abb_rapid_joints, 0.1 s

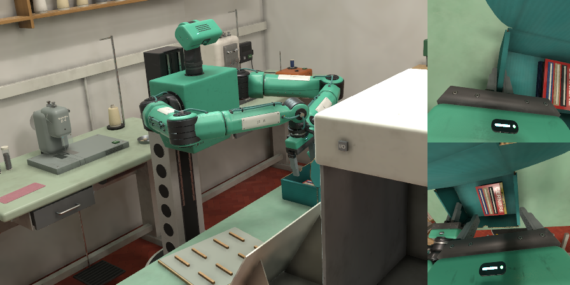R joints 98 31 -93 89 102 -82 60, 637 -100 928, 1 18 -98, -4 -98 -18, 94. L joints 86 32 -97 109 46 -75 84, 646 90 831, 61 -2 -79, -2 -100 1, 9. Torso joints 518. Base. Camera 1647 -1607 1650, -65 69 -32, 74 66 -8
T_ROB_R: MoveAbsJ [98.0,31.3,-93.2,89.4,101.6,-81.8,59.8], vmax, fine, tool0;
T_ROB_R: g_MoveTo 93.9;
T_ROB_L: MoveAbsJ [85.8,32.2,-97.2,109.1,45.6,-75.4,84.3], vmax, fine, tool0;
T_ROB_L: g_MoveTo 8.8;
Set_torso [517.6];
Set_base [0.0,0.0,0.0];

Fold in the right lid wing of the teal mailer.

T_ROB_R: MoveAbsJ [96.9,38.6,-90.4,91.6,103.7,-81.9,55.0], vmax, fine, tool0;
T_ROB_L: MoveAbsJ [84.6,32.4,-98.3,109.5,41.3,-74.5,86.3], vmax, fine, tool0;
T_ROB_L: g_MoveTo 0.3;
Set_torso [516.6];
